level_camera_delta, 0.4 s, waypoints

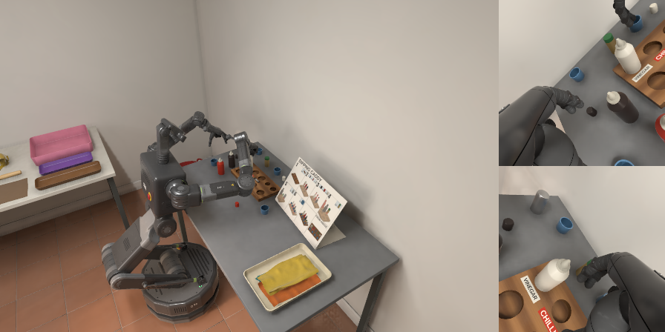R -29 1128 1677, 0 100 0, 50 0 87, 64, tips 15 7 125, 23 86 126, 7 86 126, -10 40 64, -21 39 57. L -236 1107 1818, 1 100 0, -94 1 -34, 96, tips 15 9 124, 24 -103 125, 6 -103 126, -10 -40 66, -22 -39 60. Base. Camera 1281, -1 58 81, 100 2 0

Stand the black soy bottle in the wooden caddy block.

R488504415499485501495t500504500i500498500m499497499r500501502l500500503 L517501497500501500494t500495501i500503501m500502500r500500500l500500500 B500500500
